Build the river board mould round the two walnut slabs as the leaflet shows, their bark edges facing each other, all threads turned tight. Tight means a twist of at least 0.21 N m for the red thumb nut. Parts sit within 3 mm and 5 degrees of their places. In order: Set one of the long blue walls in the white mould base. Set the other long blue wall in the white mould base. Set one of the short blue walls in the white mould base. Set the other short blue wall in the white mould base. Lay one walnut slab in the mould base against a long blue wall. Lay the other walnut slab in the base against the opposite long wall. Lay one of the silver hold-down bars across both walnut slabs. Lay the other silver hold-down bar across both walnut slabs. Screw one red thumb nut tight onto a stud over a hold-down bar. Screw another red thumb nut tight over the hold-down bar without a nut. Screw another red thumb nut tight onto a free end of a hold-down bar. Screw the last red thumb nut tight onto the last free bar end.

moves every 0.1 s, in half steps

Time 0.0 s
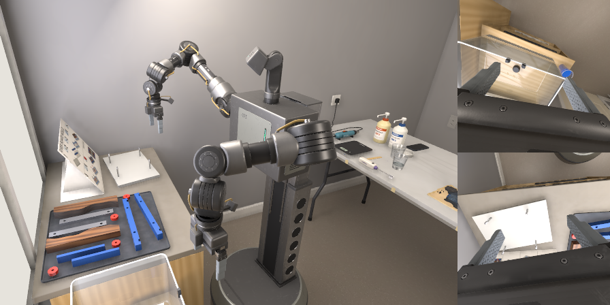C527 R409658607500600500555500416110e446570654 L489663394500600500555500416110e548579406

hold
R500496500 L500496500
R500486500e500486500 L500486500e500486500
R500470500e500470500 L500470500e500470500
R502456500e500456500 L500456500e500456500
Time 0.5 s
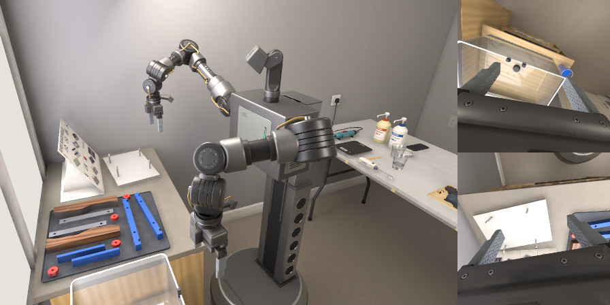C527 R408655607500600500555500416110e446567654 L489660394500600500555500416110e548576407

R502446500e502450500 L502446500e500450502
R502442500e504448500 L502442500e502448502
R500446500e502450500 L500446500e500450502
R500454500e500454500 L500454500e500454500
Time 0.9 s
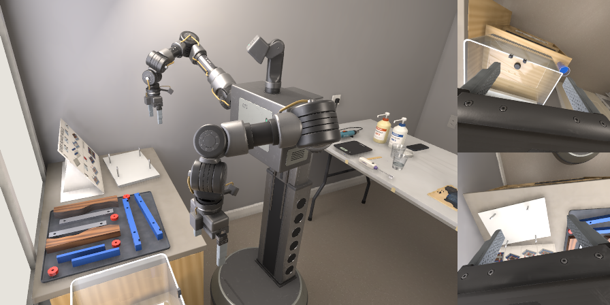C527 R409644607500600500555500416110e446557654 L490649394500600500555500416110e549566407

R498456500e500456500 L500456500e500456500
R500456500e500456500 L500456500e500456500
R500456500e500456500 L500456500e500456500
R502456500e500454500 L500456500e500456500
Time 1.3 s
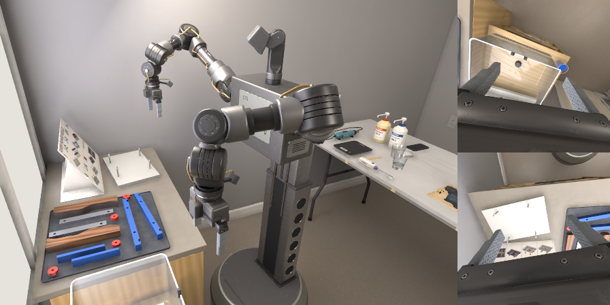C527 R409635607500600500555500416110e446549654 L489641394500600500555500416110e549557407

R500458500e500456500 L500458500e500456500
R500458500e500456500 L500458500e500456500
R500460500e498458500 L500458500e500458498
R500466500e496462502 L500466500e500462496
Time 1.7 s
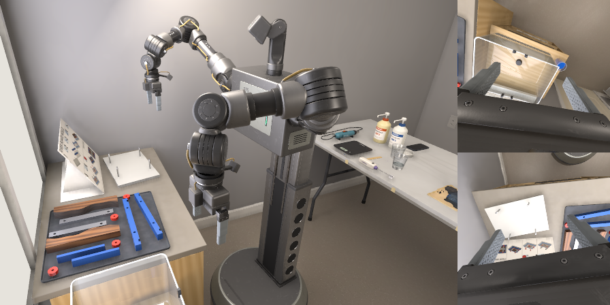C527 R409627607500600500555500416110e446540654 L489632394500600500555500416110e548549407

R500478500e494474502 L500480500e500474496
hold
hold
L500498500
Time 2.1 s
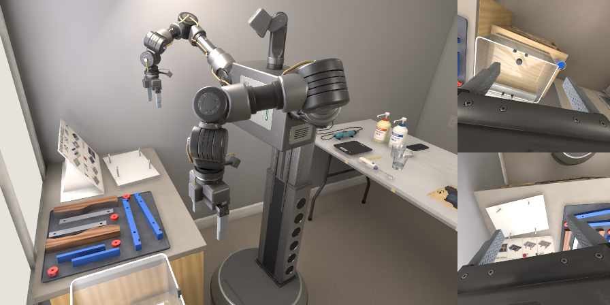C527 R409625607500600500555500416110e445537654 L489630394500600500555500416110e548546406

hold
hold
hold
B500500496
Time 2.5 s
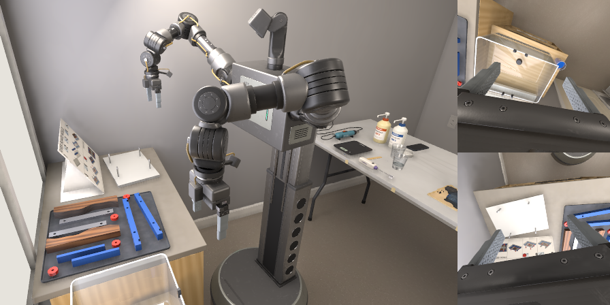C527 R409625607500600500555500416110e445537654 L489630394500600500555500416110e548546406

B501500490
B502500482
B503500475
R500502504 B504500468
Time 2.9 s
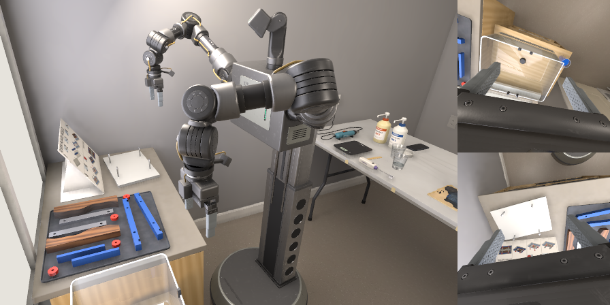C527 R411624614500600500551500414110e450537658 L482630397500600500551500414110e541546406

L498498502 B505500461
L498500502 B506500455
L498500502 B506500449
B507500443
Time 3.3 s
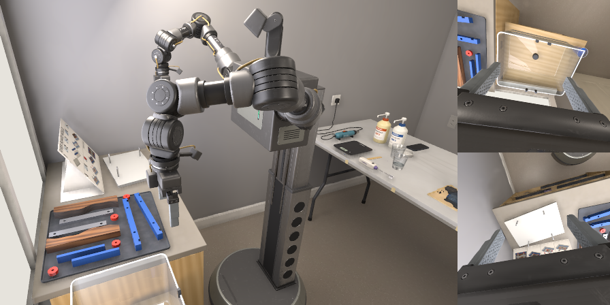C527 R418625631500600500539500408110e463537670 L459630407500600500539500408110e519546408

R500498502 L498498502 B507500438
B508499432
R501500504 L499498502 B508499428
B509499425
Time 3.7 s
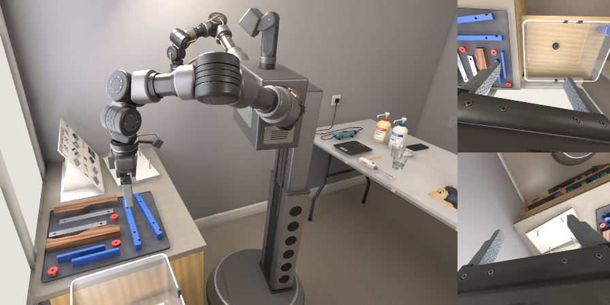C527 R434624655500600500520500402110e485537685 L429630427500600500520500402110e489546417

B509499422
B510499419
B510499418
B510499416
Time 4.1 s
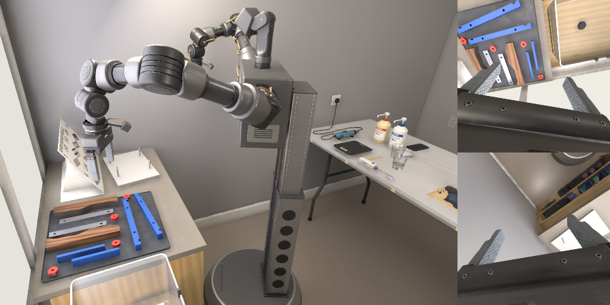C527 R458625679500600500496500400110e515537695 L399630458500600500496500400110e455546434

B510499414
B510499415
B510499416
B510499417
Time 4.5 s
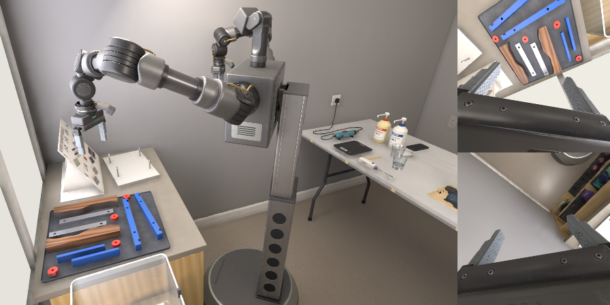C527 R490625698500600500471500404110e549537699 L376630499500600500471500404110e424546462

B510499419
B510499422
B509499425
B508499427
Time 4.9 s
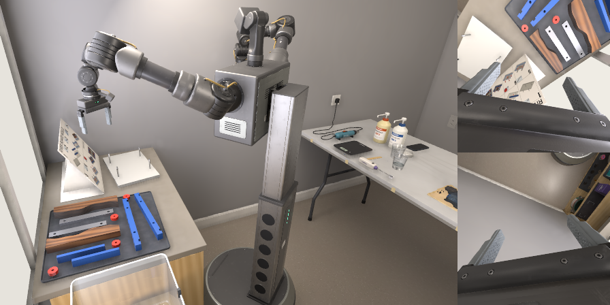C527 R522625707500600500449500414110e580537694 L365630541500600500449500414110e402546493

B508499432
B508499436
B507499442
B506499447
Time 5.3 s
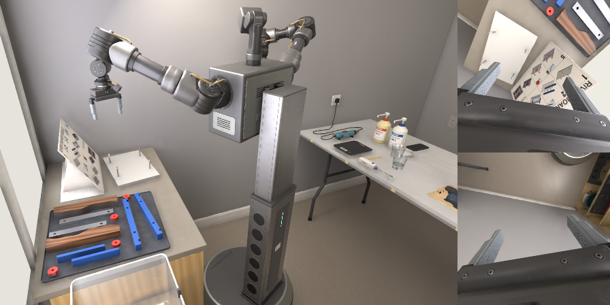C527 R550625709500600500433500425110e604537685 L364630576500600500433500425110e391546522

R499498498 B505499454
R498498498 L501500496 B504500460
B504500466
L499500496 B503500472
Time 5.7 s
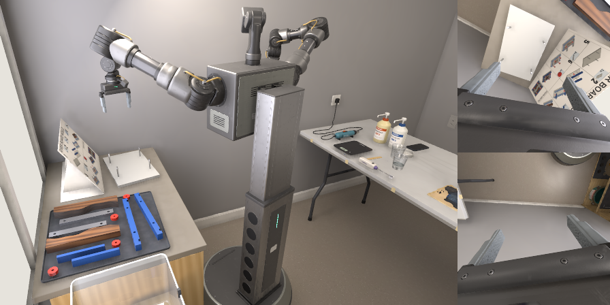C527 R567625707500600500425500434110e618537676 L366630598500600500425500434110e387546541

R498500500 B502500479
B501500487
R496498500 L498500496 B502500494
B509500499
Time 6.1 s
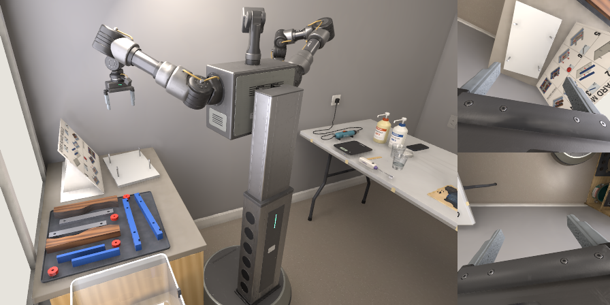C527 R573625706500600500422500438110e623537673 L368630606500600500422500438110e385546548

L498500498 B522500501
R496502504 B534500501
B536500502
B527500502
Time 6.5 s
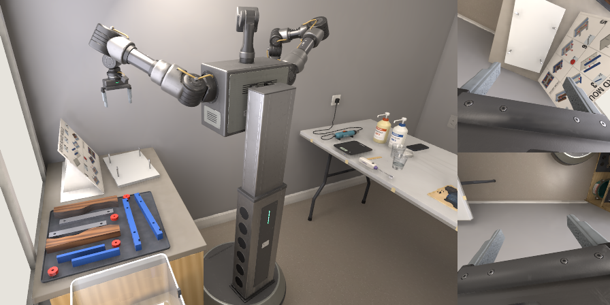C527 R566624715500600500422500438110e615537682 L360630616500600500422500438110e378546558

hold
hold
hold
hold
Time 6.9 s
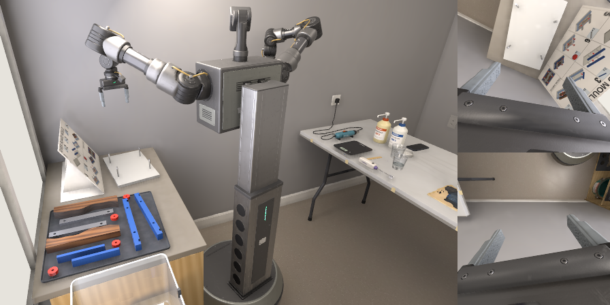C527 R562625718500600500422500437110e614537685 L357630618500600500422500437110e376545558

hold
hold
hold
hold
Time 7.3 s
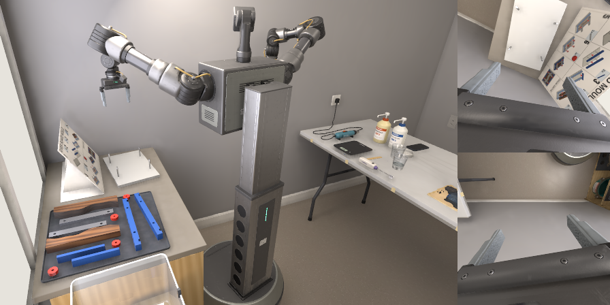C527 R563625718500600500422500438110e613537685 L358630618500600500422500438110e376546560

hold
hold
hold
E504500
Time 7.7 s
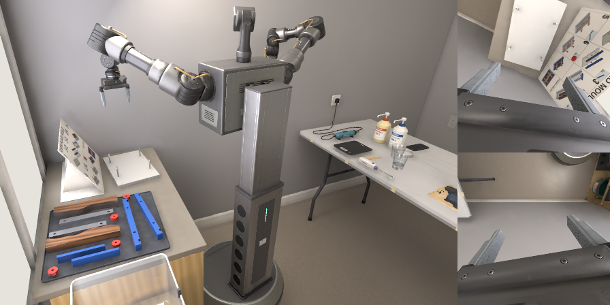C527 R564624716500600500422500438110e613537685 L359629616500600500422500438110e376546560

E521500
E550501
E584502
E614502
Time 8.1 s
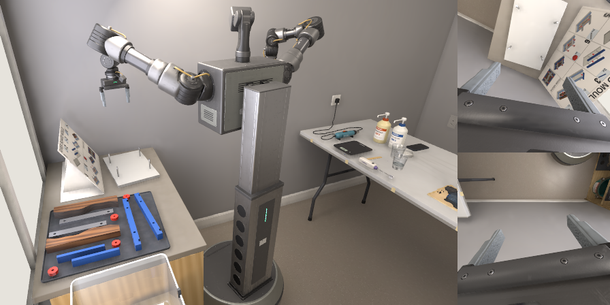C527 R563625718500600500422500438110e613537685 L358630618500600500422500438110e376546560

E636502
E645502
E640502
E621502
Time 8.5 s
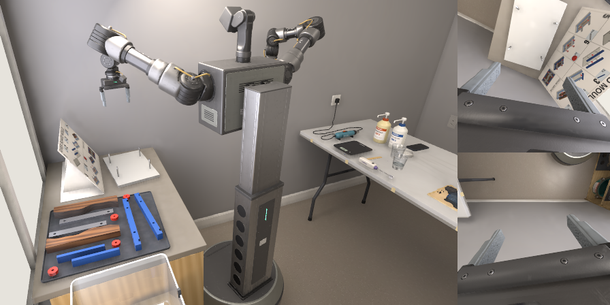C527 R564625717500600500422500438110e613537685 L358630617500600500422500438110e376546560

E591502
E555501
hold
hold
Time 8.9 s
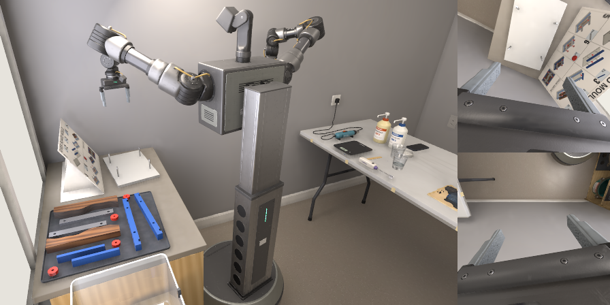C527 R564624717500600500422500438110e613537685 L358630617500600500422500438110e376546560

hold
hold
hold
hold
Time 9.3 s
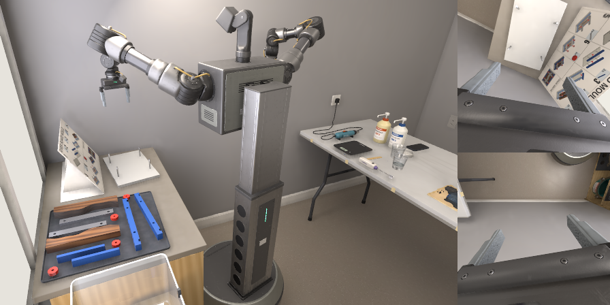C527 R563625717500600500422500438110e613537685 L358630617500600500422500438110e376546560

L507510482500500500460
L515524459500502500460
L523540432500504500460
L528552412500504500460
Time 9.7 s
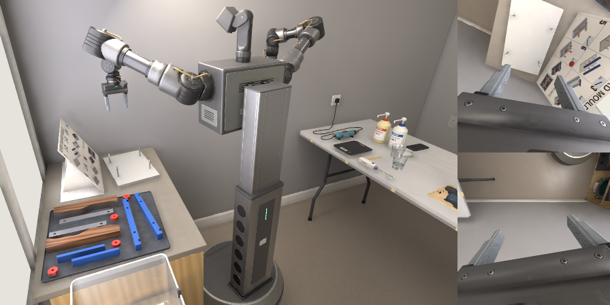C527 R564625718500600500422500438110e613537685 L362635609500600500421500439071e374548552

L535560398500504500460e479534405
L539564391500506500471e484540400
L540564390499506498500e489544396
L542566389499506498500e493552396
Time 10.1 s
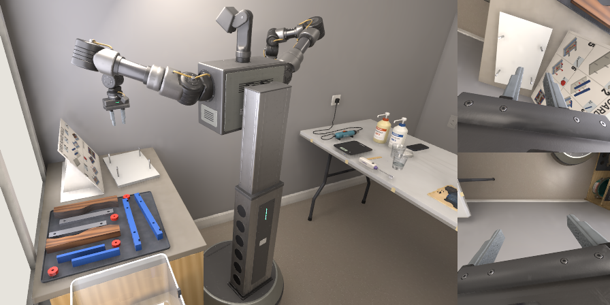C527 R564625717500600500422500438110e613537685 L369648587500600500419500442036e370556533

L542566389500506500500e500558396
L540566390500506500500e504574392
L540568388499506498500
L540568388499506498500
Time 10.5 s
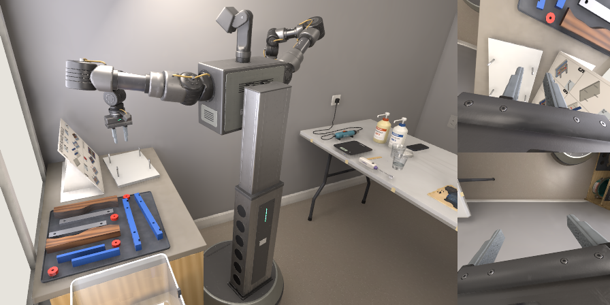C527 R564624717500600500422500438110e613537685 L377661566500600500416500445036e371569512

L542568387500506500500e536590389
L542566389500506500500e547590385
L542566387
Re500502500 L540566390498504501500e572556394
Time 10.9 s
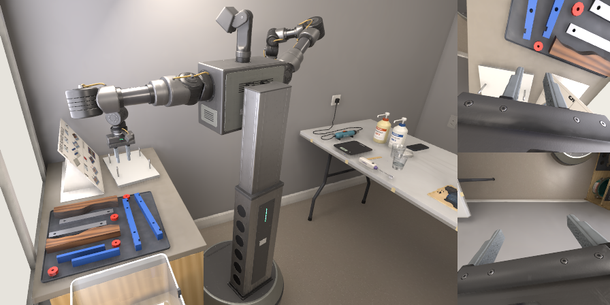C527 R564625717500600500422500438110e613537685 L385674544500600501415501448036e380586489

L540566390500506500500e576524401
L541566385498506501500e581500408
L539566382498506501500
L541566385500506500500
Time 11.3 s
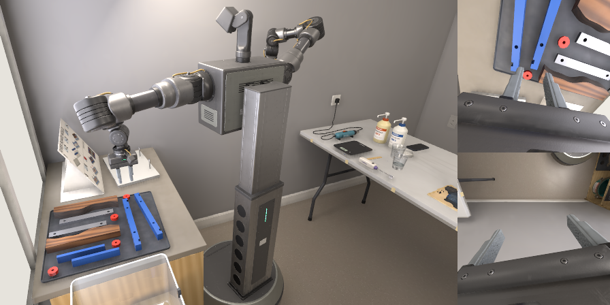C527 R564625717500600500422500438110e613537685 L393687522500600500412500452036e396589471

L542566387500506500500
L540564390500506500500e594500434
L538560395e592508446
L534554410500504500500e581512455
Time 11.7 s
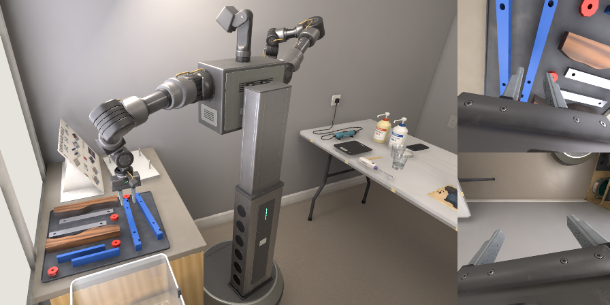C527 R564625717500600500422500438110e613537685 L400700501500600500411500454036e414589458

L526542433500504500500e562512467
L517528454500504500500e542508480
L510514476
hold
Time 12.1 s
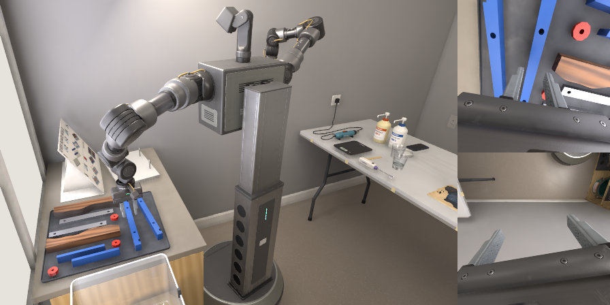C527 R564624717500600500422500438110e613537685 L404705492500600500410500456036e423591453

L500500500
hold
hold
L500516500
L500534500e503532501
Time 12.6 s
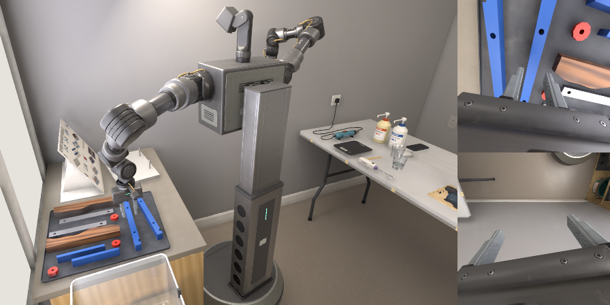C527 R564625717500600500422500438110e613537685 L404706492500600500410500456036e423591453

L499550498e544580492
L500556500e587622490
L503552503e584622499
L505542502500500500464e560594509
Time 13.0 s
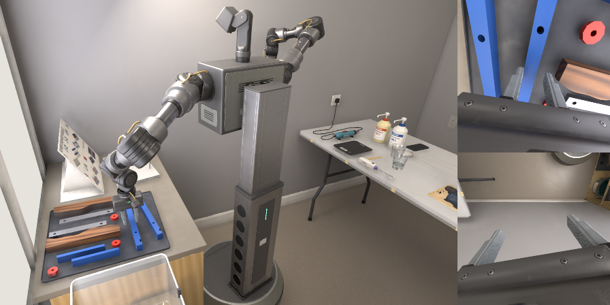C527 R563624717500600500422500438110e613537685 L404714492500600500410500456036e434608452

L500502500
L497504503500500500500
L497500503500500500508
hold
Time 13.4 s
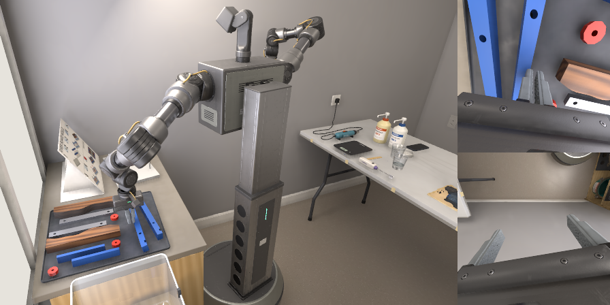C527 R563625718500600500422500438110e613537685 L404715493500600500410500456000e433608452

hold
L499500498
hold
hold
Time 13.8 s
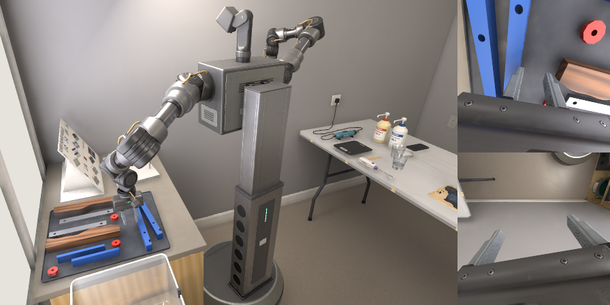C527 R564624717500600500422500438110e613537685 L404715492500600500410500456035e433608452

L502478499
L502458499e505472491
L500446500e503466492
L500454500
